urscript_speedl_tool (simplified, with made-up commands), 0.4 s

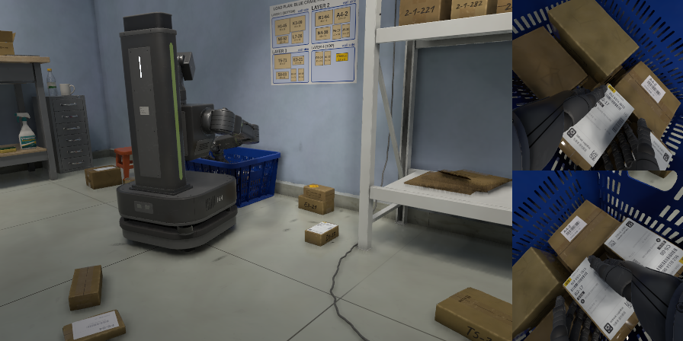R -235 482 2226, -42 53 73, 66 74 -16, 30, tips 58 74 72, 27 112 90, 5 120 94, -16 111 92, -38 93 80. L -244 483 2222, 76 53 -37, 20 -73 -65, 28, tips 58 -74 73, 26 -109 92, 4 -119 96, -18 -113 91, -39 -95 79. Base. Camera 673, -1 22 97, 100 3 0

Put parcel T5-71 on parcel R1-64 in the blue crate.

right: speedl(in_tool([0.029, -0.051, -0.040, 0.00, 0.00, 0.00]), a=5)
right: rq_move(157)
right: set_thumb([0.000, 0.000, 0.000])
right: set_index([0.000, 0.000, 0.000])
right: set_middle([0.000, 0.000, 0.000])
right: set_ring([-0.002, 0.001, -0.001])
right: set_little([-0.001, 0.002, -0.002])
left: speedl(in_tool([0.029, 0.051, -0.038, 0.00, 0.00, 0.00]), a=5)
left: rq_move(158)
left: set_thumb([0.000, 0.000, 0.000])
left: set_index([0.002, -0.004, -0.003])
left: set_middle([0.003, 0.000, -0.002])
left: set_ring([0.000, 0.000, 0.000])
left: set_little([0.000, 0.000, 0.000])
set_base([0.000, 0.000, 0.000])
